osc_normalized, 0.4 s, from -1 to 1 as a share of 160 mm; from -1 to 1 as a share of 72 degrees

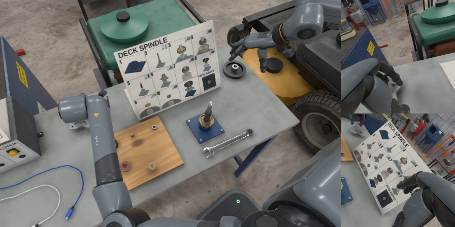R 481 -199 248, 1 0 -100, 94 35 1, 96, tips 17 -13 122, 29 106 123, 6 107 125, -18 107 121. L 719 324 120, -2 -28 -96, -99 -14 6, 24, tips 17 -19 123, 26 -74 125, 6 -44 75, -13 -40 67. Base. Camera 183 351 822, 43 -30 -85, -59 -81 -1

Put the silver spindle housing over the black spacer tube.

[0.000, 0.000, 0.000, 0.000, 0.000, 0.000, -1.00, 0.000, 0.000, 0.000, 0.000, 0.000, 0.000, 0.000, 0.000, 0.000, 0.000, 0.000, 0.000, 0.275, 0.396, -0.006, 0.023, -0.025, 0.212, 0.50, 0.000, 0.000, 0.000, 0.000, 0.000, 0.000, 0.000, 0.000, 0.000, 0.000, 0.000, 0.000, 0.000, 0.000, 0.000]
